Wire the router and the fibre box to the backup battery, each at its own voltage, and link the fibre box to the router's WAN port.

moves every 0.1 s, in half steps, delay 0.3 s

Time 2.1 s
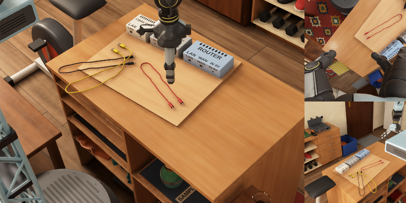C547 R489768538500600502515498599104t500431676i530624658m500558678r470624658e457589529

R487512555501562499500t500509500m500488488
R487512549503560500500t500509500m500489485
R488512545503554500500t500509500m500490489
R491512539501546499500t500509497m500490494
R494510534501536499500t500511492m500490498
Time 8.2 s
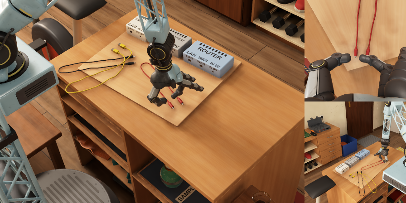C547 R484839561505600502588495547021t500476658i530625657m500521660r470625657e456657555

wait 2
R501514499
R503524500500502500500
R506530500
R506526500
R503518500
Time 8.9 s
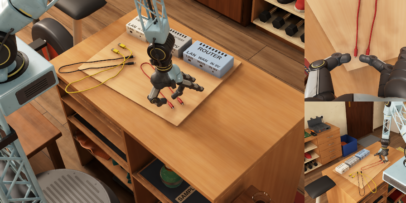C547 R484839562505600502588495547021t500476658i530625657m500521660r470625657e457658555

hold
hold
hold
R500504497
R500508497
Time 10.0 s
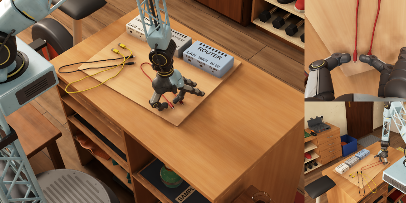C547 R485846562505600502588495546021t500476658i530625657m500521660r470625657e461664555

Rm500501501
hold
hold
hold
R500502500t500501500m500499500
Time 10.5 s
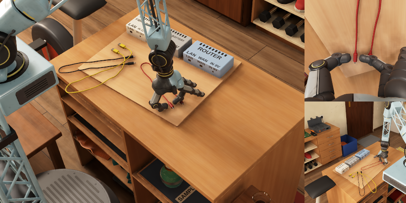C547 R485847562505600502588494546021t500476658i530625657m500521660r470625657e461664554

R499502501t500505500m500496500
R499502501m500495500
Rm500495500
Rt500504500m500495500
Rm500495500
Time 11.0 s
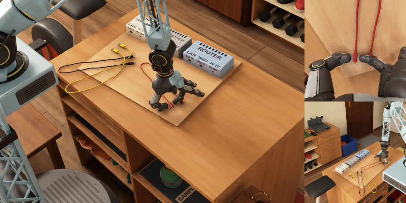C547 R484846562505600502588495546019t500477658i530625657m500520660r470625657e461664555

Rt500503500m500495500
Rt500504500m500495500
Rt500504500m500501501
Rt500500499m500499500
Rt500501498i500498502m500495497r500498502
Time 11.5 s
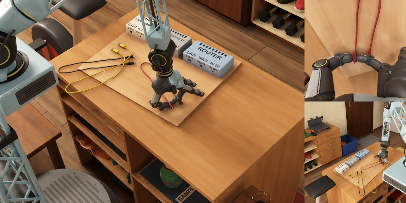C547 R484846562505600502588494546006t500483658i530625657m500513660r470625657e461664555

Rt500502498i500496504m500493497r500496504
hold
hold
Rt500504498m500493497
Rt500505498i500498501m500492496r500498501
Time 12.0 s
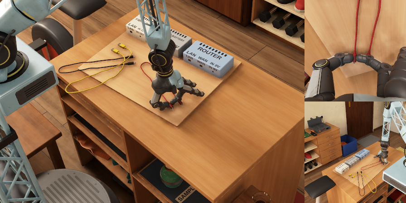C547 R484846562505600502588494546004t500484658i530623658m500511660r470623658e461664555

hold
Rt500506497i500498502m500491495r500498502
Ri500494504m500490495r500494504
hold
Rt500507496i500496503m500488494r500496503
R501492499t500508496i500497502m500488493r500497502
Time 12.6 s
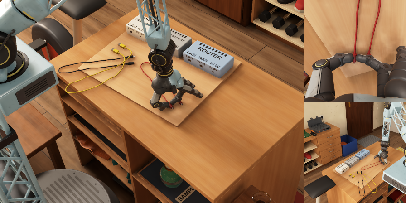C547 R484846562505600502588494546004t500484658i530619662m500511660r470619662e461664555

R503474500i500497502m500487493r500497502
R508458506501488499500t500509495i500496503m500486492r500496503
R517450512504472496500
R525460514507456493500i500497502m500485491r500497502
R532478519509446492500t500510494m500484490
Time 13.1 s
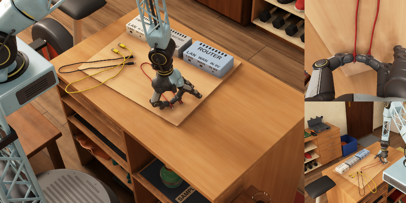C547 R484844562505600502588495546004t500484658i530612667m500511660r470612667e460662555

R537494523509440492500
R538498524511438492500t500511493i500498501m500483489r500498501
R538500524514438492500
R538502522516440493500t500512493i500497502m500481488r500497502
R539504523514440495500
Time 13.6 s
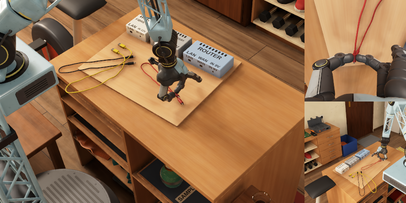C547 R491836567508599510564487576004t500484658i530608669m500511660r470608669e458656546

R539502526514438497500t500513492i500497502m500480487r500497502
R538502524516438499500
R541502525517438500500i500497501m500479486r500497501e525550428
R541502525517438503500t500514491m500478485
R541502527516438504500t500515491i500497501r500497501
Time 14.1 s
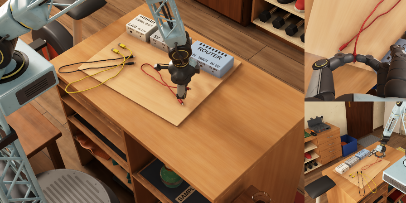C547 R500836575504597524515475596004t500484658i530605671m500511660r470605671e464663526

R541504525516440504500
R539504526514440506500t500516490i500498501m500477484r500498501
R541506527513440507500i500498501m500476483r500498501
R541508530513444507500t500516489i500497502m500475482r500497502
R538522530510456507500
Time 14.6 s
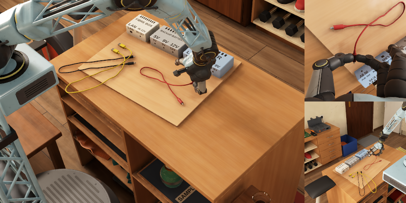C547 R510836582485593534464463586004t500484659i530601673m500511660r470601673e471678510

R534534529506470506500
R528534529503484503500t500518488i500497501m500473481r500497501
R525520529
R518508519
R510502510499500499500
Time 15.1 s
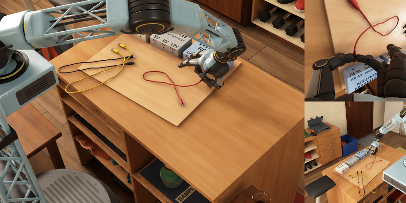C547 R519839589465588531435453559004t500484659i530598675m500511660r470598675e478700513

hold
Ri500499501r500499501
hold
hold
R503502503
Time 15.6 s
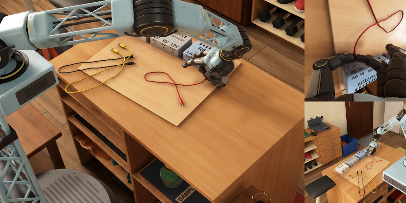C547 R522842594464588530433453557003t500484659i530595676m500511660r470595676e480705518

R506502509t500520486m500470477
R508502511m500470476
R510502510t500522485m500468476
R508500509
R508500509
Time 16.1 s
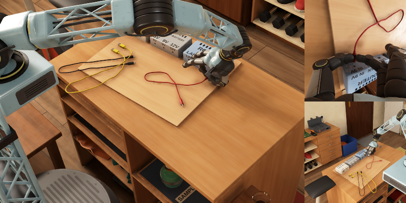C547 R523842594464588530433453557003t500484659i530595676m500511660r470595676e480705518

R508502509
R510502510
R513502513
R515502513
R513502510
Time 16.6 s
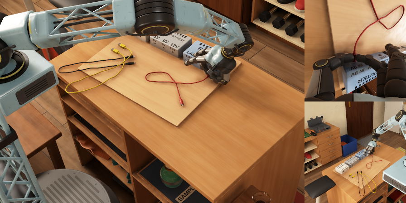C547 R524842597464588530433453557003t500484659i530595676m500511661r470595676e480707521

hold
R503502500m500467473
R501502499
hold
hold
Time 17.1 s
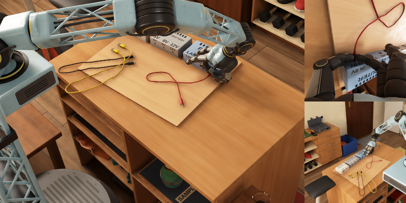C547 R526842598464588530433453557003t500485659i530595676m500511661r470595676e481708522

R499502499
R497502497t500516489m500474481
Rt500506497m500490495
R499502499t500499500m500500501
Rm500501500
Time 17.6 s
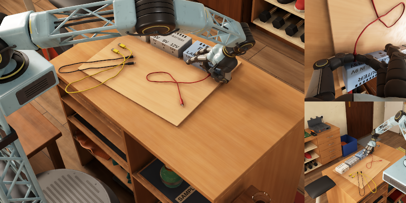C547 R526842598464588530433453557003t500485659i530595676m500511661r470595676e481708522

Rt500499500
Rt500499500m500502500
R500500497t500496500m500504500
R496486487500506500500t500493499i500510495m500508499r500510495
R492472477499516499500t500489500i500517491m500509499r500517491
R483470469496532496500t500495499i500517490r500517490
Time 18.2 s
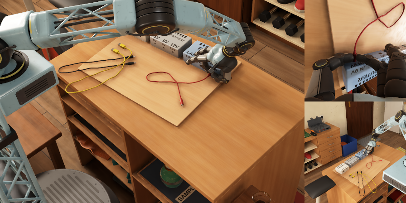C547 R526842598464588530433453557006t500483659i530595676m500512661r470595676e481708522

R476478467494544494500t500498499i500516489r500516489
R471490467492556494500t500501499i500514489m500501500r500514489
R469496466490562493500t500502500i500512491r500512491
R468500467489564494500t500501500i500508494r500508494
R468500470489564497500
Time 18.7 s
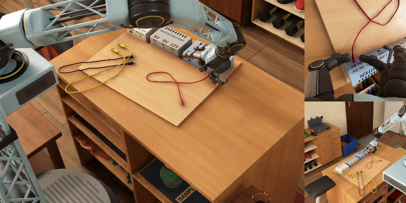C547 R522836592475590534448457574022t500475658i530614665m500521660r470614665e478695515

R468500470489566497500i500501499r500501499
R468500470487566498500
R468500470487564501500
R468500473487564504500i500502498
R469502471487564504500
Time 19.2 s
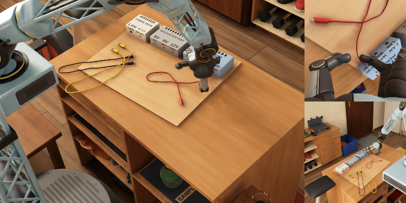C547 R514836585499594533497467594021t500476658i530624658m500521660r470624658e471675517

R471502473487564504500
R469502471487564507500r500503497
R469502471489564508500
R471500473489564508500
R471502473490564510500
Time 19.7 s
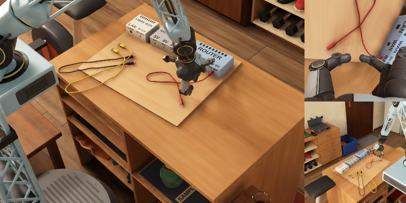C547 R507836577511597520551477583021t500476658i530623659m500521660r470623659e464663535

R472502474491564511500
R473506473493562513500
R476510476494554511500e475504580
R480518480496544510500
R486528486497532506500
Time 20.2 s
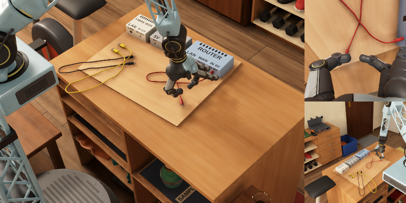C547 R499836570510599506590488543021t500476658i530623659m500521660r470623659e457658555

R492534491499520504500
R496526493
R499514499
R501504499500500500500
hold
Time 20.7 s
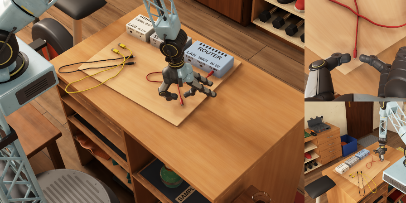C547 R495841566505600501599495513021t500476658i530623659m500521660r470623659e456662566

hold
R499502499
hold
R501506499
R504512496500502500500
R504520496t500503500i500502498m500496500r500502498
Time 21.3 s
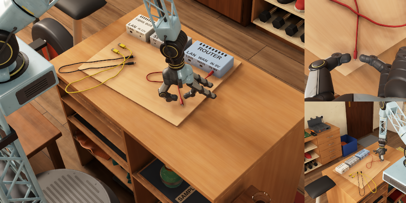C547 R495842566505600501599495513021t500476658i530623659m500521660r470622659e457663566

R501522496t500505500m500494500
R500520497
R501514499t500504500m500494499
R501508499t500503500m500494499
R501504499t500503500m500495500
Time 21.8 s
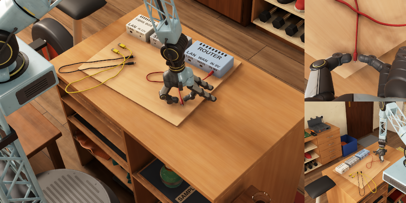C547 R495845565505600501599495512015t500479658i530622659m500518661r470622660e458666566

Rt500504500m500500501
Rt500504500m500502501
Rt500502498i500502498m500495497
Ri500501499m500493496r500501499
Ri500499500m500492497
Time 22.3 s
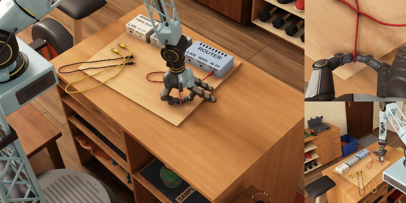C547 R495847566505600501599495512006t500483658i530622659m500513660r470621660e459667565

Rm500494498r500499500
Rt500502499
Rt500503499i500502498r500501499
Rt500504499i500503498m500493497r500502498
Rt500505498
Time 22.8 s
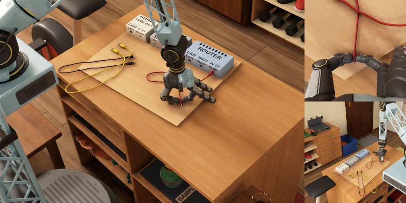C547 R495847565505600501599495512004t500483657i530617664m500511660r470618663e459667565

Ri500503498m500491496r500502498
Rt500505497m500490495
Rt500506497i500499501
R500494497m500489494r500504497
R500478497
R499458504501494499500t500508496i500499500m500487493r500503497
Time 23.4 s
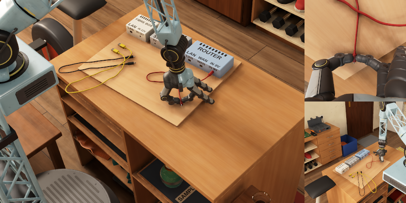C547 R495846565505600501599495512004t500484658i530618663m500511660r470613667e459667565

R493442515500484497500
R486446531500468494500t500509496i500499501m500486492r500501499
R480464545503452492500t500509495i500495504m500485491
R475486552504442490500
R474498553506440492500t500510494i500498501m500483489r500503498
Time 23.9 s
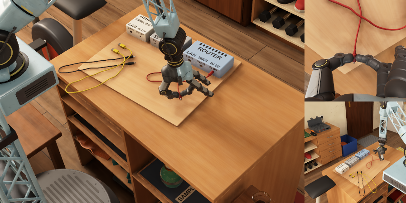C547 R494837568507600501598493520004t500484658i530616664m500511660r470612667e455660565

R474500559507438490500
R474502559509438492500
R475502555510438493500t500511494i500504497m500481488r500501499
R475502555510438493500
R477502556511438494500t500512493m500480487r500499501
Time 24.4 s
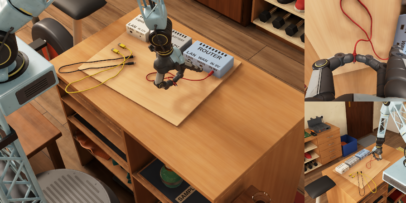C547 R488834582512599510575484565003t500484658i530609670m500511660r470614666e453654559

R477502556513440496500i500504497m500479486r500497502
R478502555514440497500
R475502555514438497500t500513492i500503498m500478485
R477502556514438500500t500514491r500497502
R478502558513438502500i500502498m500477484r500496502
